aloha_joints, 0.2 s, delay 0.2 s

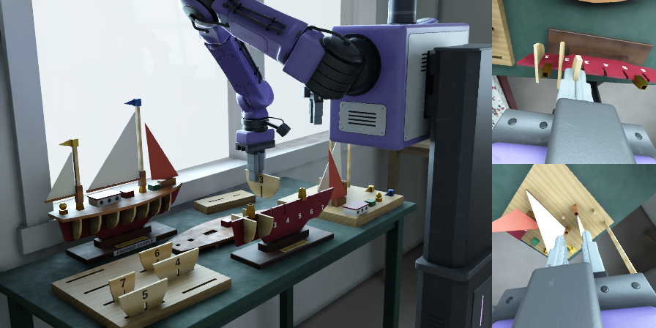R joints 111 63 60 94 -53 -94 1, 524 -368 281, 0 0 -100, 81 -58 0, 24. L joints 124 23 40 122 -61 -54 86, 387 105 212, 0 1 -100, -12 -99 -1, 5. Torso joints 831. Base. Camera -538 1189 598, 64 -73 -24, -75 -66 -2
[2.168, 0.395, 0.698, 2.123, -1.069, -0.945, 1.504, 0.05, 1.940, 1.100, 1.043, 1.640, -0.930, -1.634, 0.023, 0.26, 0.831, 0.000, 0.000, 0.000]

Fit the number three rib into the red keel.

[2.098, 0.292, 0.701, 2.087, -1.135, -0.871, 1.611, 0.00, 1.938, 1.101, 1.043, 1.641, -0.931, -1.632, 0.022, 0.26, 0.832, 0.000, 0.000, 0.000]
